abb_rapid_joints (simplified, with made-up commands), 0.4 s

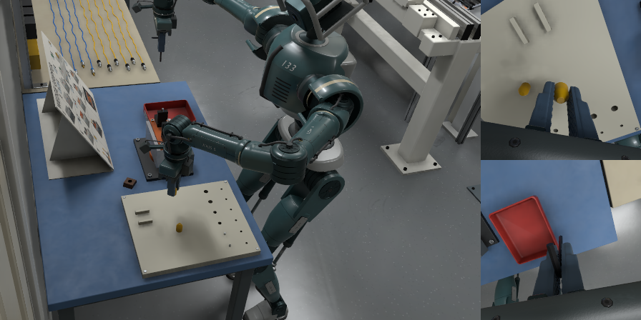R joints 93 72 -73 113 -82 107 -130, 390 -342 214, 1 0 -100, -14 -99 0, 5. L joints 97 44 -103 96 94 -81 12, 486 211 92, 0 1 -100, -64 -77 -1, 17. Torso joints 412. Base. Camera 821 1250 1155, -34 -68 -65, -93 34 13
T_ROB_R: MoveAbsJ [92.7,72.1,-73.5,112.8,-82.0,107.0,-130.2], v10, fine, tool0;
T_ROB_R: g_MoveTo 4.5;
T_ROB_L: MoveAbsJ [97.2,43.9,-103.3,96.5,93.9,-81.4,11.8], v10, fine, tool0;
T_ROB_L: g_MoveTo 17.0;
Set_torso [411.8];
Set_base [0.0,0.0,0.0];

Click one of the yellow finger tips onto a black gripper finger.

T_ROB_R: MoveAbsJ [92.9,72.0,-73.4,112.7,-81.8,107.3,-130.2], v10, fine, tool0;
T_ROB_R: g_MoveTo 0.0;
T_ROB_L: MoveAbsJ [103.0,29.6,-99.3,94.6,101.2,-86.6,38.7], v400, fine, tool0;
T_ROB_L: g_MoveTo 0.0;
Set_torso [410.3];
Set_base [-0.1,-0.1,0.0];
